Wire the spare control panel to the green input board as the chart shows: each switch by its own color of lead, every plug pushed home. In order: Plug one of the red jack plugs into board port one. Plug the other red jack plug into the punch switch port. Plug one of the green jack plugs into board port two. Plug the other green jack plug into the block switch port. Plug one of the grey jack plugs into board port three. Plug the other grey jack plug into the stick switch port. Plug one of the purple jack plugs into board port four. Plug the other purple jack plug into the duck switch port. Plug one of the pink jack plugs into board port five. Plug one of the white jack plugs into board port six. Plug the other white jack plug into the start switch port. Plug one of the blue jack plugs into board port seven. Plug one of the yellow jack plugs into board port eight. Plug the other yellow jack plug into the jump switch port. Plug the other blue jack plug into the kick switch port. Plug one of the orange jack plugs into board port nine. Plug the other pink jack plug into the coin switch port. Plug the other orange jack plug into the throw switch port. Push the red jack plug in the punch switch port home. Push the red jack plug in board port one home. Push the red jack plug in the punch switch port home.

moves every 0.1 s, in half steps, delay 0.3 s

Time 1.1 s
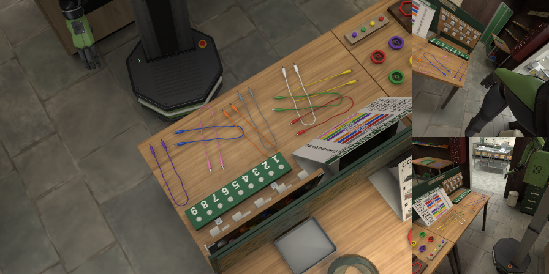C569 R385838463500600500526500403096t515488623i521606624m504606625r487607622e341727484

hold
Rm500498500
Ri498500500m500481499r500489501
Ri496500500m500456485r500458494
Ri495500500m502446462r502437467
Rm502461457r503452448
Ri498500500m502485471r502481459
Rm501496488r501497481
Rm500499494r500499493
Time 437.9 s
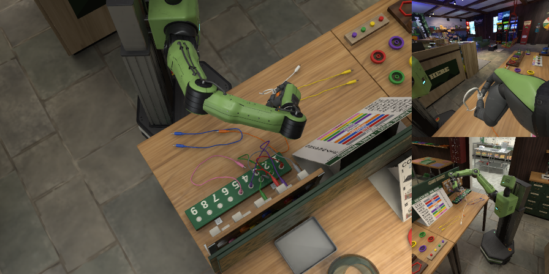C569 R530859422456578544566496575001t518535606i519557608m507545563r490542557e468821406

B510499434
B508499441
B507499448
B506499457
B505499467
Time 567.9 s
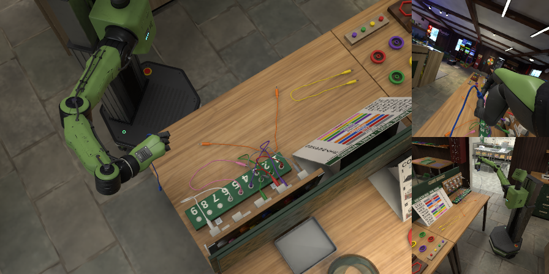C569 R448827378527586543575453546001t518536606i518559609m507545563r490543556e381822399

R535432574486512473500
R532428568486518469500
R528432558488520469500
R523442547492518472500
R514466525497512482500
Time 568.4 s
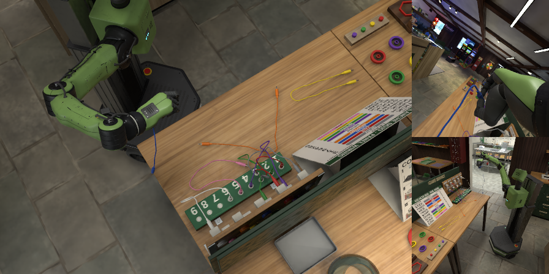C569 R457810399541586529568449553000t518536605i518558609m507545562r490543556e371813407

hold
R502498498t501508497i501492496
Rt501505498i501495497m500501500
Rt501504498i501496498
Rm500500501
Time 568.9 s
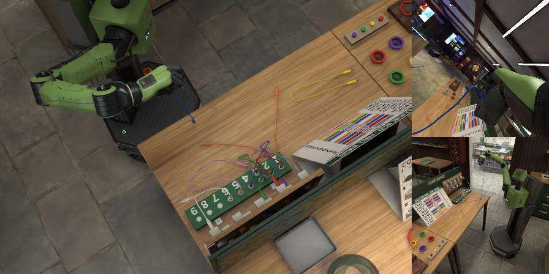C569 R463798408559579517565441548000t518536605i518558609m507545562r490543556e364810413

hold
Rr500500501
hold
hold
hold
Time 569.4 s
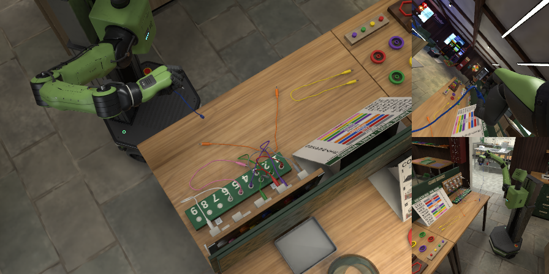C569 R463798408560578517564441548001t518536606i519558609m507545563r490543556e364810413

hold
hold
hold
hold
hold
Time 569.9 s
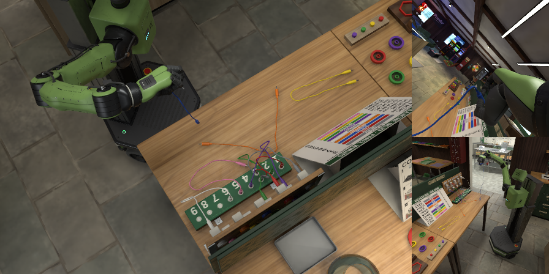C569 R463798408560578517564441548001t518536606i519558609m507545563r490543557e364810413

hold
hold
hold
hold
hold
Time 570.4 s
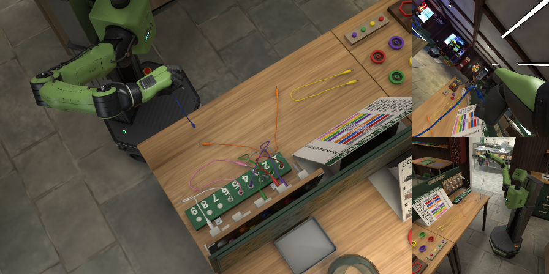C569 R463798408560578517564441548001t518536606i519558609m507545563r490543557e364810413

hold
hold
hold
hold
hold
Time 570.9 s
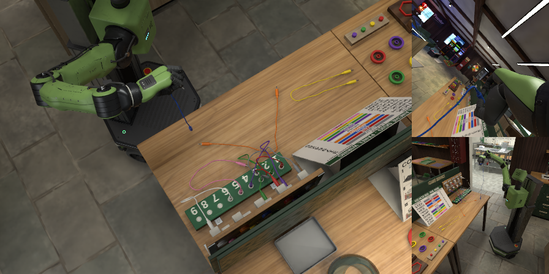C569 R463798408560578517564441548001t518536606i519558609m507545563r490543557e364810413

hold
hold
hold
hold
hold
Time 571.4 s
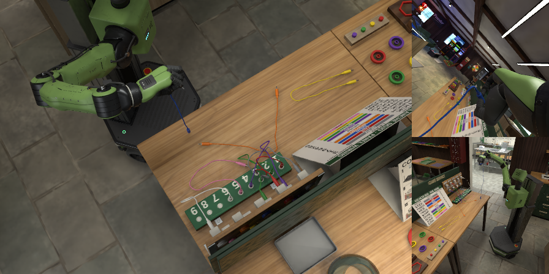C569 R463798408560578517564441548001t518536606i519558609m507545563r490543557e364810413

hold
hold
hold
hold
hold
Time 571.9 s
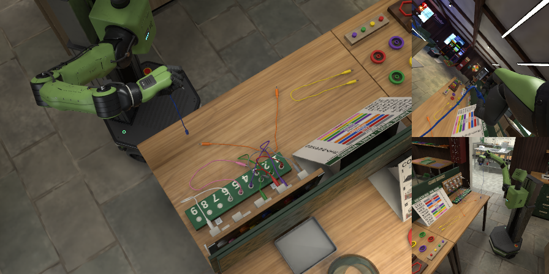C569 R463798408560578517564441548001t518536606i519558609m507545563r490543557e364810413

hold
hold
hold
hold
hold
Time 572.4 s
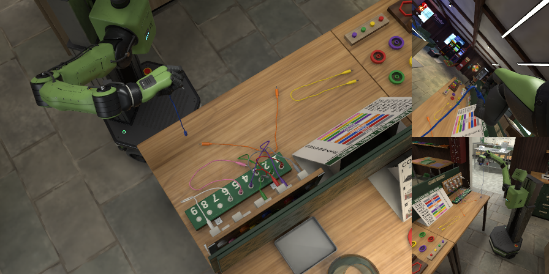C569 R463798408560578517564441548001t518536606i519558609m507545563r490543557e364810413

hold
hold
hold
hold
hold
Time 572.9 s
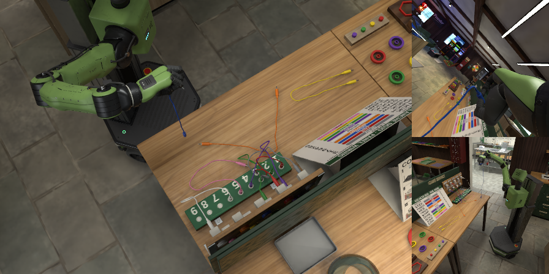C569 R463798408560578517564441548001t518536606i519558609m507545563r490543557e364810413

hold
hold
hold
hold
hold
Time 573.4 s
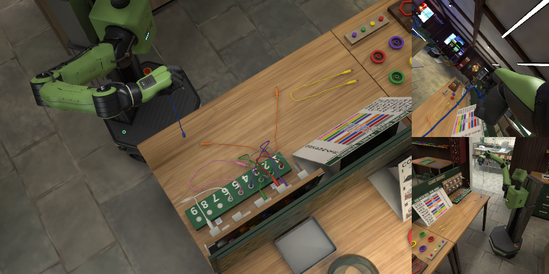C569 R463798408560578517564441548001t518536606i519558609m507545563r490543557e364810413

hold
hold
hold
hold
hold
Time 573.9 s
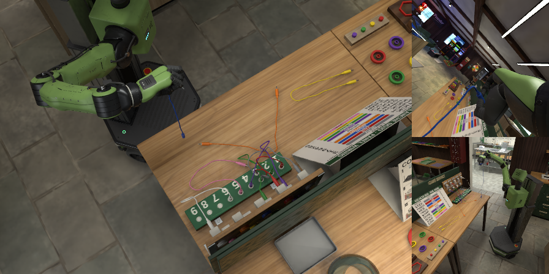C569 R463798408560578517564441548001t518536606i519558609m507545563r490543557e364810413

hold
hold
hold
R503522484503496512500
R504546466507492522500
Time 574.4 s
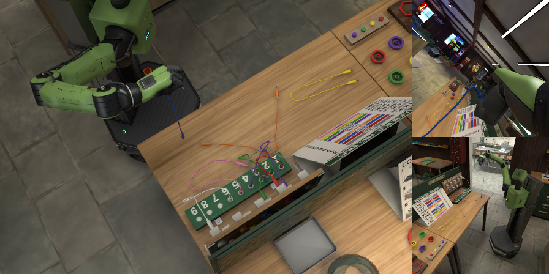C569 R463798408560578517564441548001t518536606i519558609m507545563r490543557e364810413

R503562454514490525500
R493564452516488523500i500495497
R477562457519484519500t501506498i501494497r500500499
R466560464521480513500t500507497i501493496
R456562469524476504500t501508496
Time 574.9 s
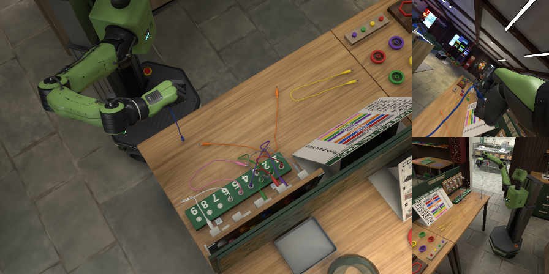C569 R462808401547584526570447548001t518536606i518558609m507545563r490543557e369811409

R450562473528472498500t501509496i502492496m500500499
R447560479529468490500t501509495i502491495
R449560489529464484500
R456562497529462480500
R464556502525462478500
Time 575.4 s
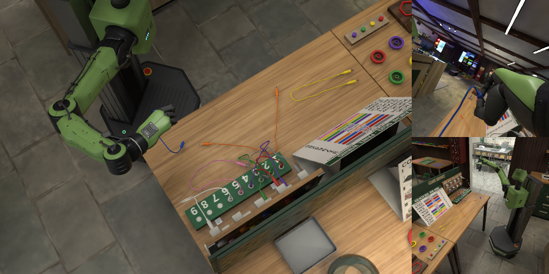C569 R451824393534577553561439549000t518536606i519558609m507545563r490543556e373827398

R480534503515476485500
R492512505506490496500
Rt501508496i501492495
Rt500505498i500494497
Rt500504498i500495497
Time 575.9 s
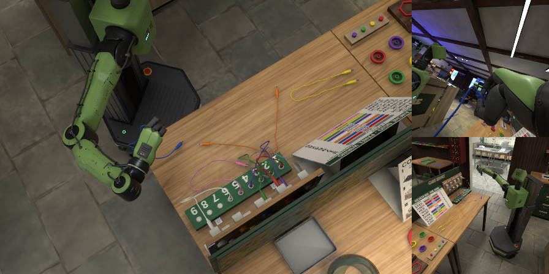C569 R442836393528559576536420548000t518536606i519558609m507545562r490543556e376854390

Rm500500501
Ri501496498
Rr500500501
hold
hold
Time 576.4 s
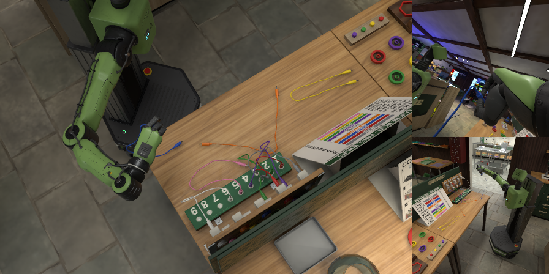C569 R442836393527559576536421549001t518536606i518558608m507545563r490543556e376854390

hold
hold
hold
hold
hold
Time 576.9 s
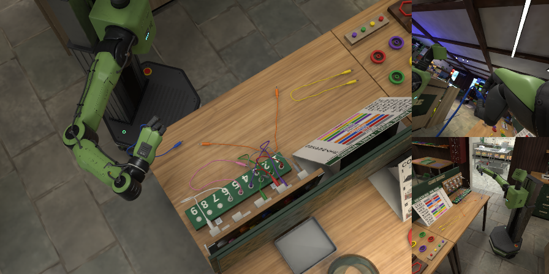C569 R442836393527559576536421549001t518536606i518558609m507545563r490543557e376854390

hold
B507500495
B520500486
B534499476
B545499468
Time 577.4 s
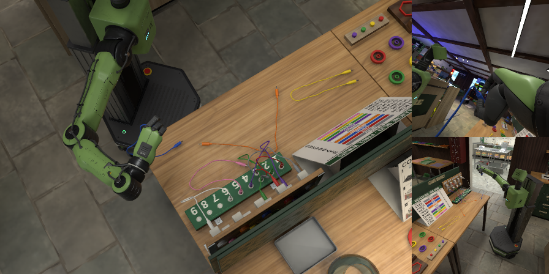C569 R442836393528559576537421549001t518536606i518558609m507545563r490543557e377854390

R504502498 B554498462
R500500498 B560498458
B563497456
B562498457
B557498461
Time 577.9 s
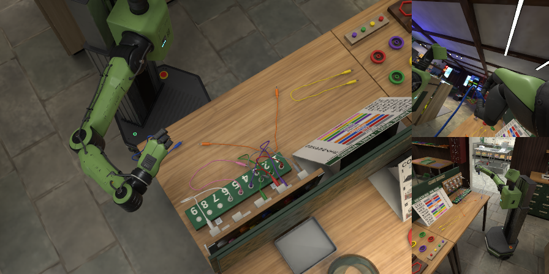C569 R448836381535559572542421544001t518536606i518558609m507545563r490543557e382854386

B549498466
B537499473
B525499484
R498498504 B511500493
hold
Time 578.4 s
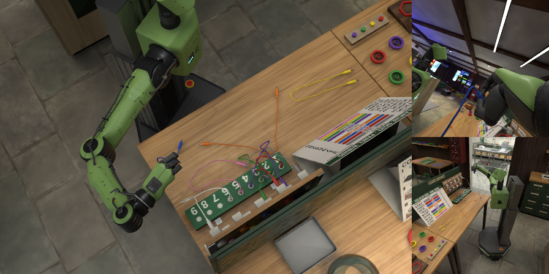C569 R456836363546559567548421538001t518536606i518558609m507545563r490543557e391854378

hold
hold
hold
hold
hold
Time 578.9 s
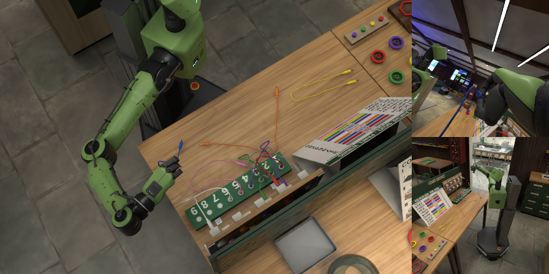C569 R456836361547559566548421537001t518536606i518558609m507545563r490543557e393854376

hold
hold
hold
hold
hold
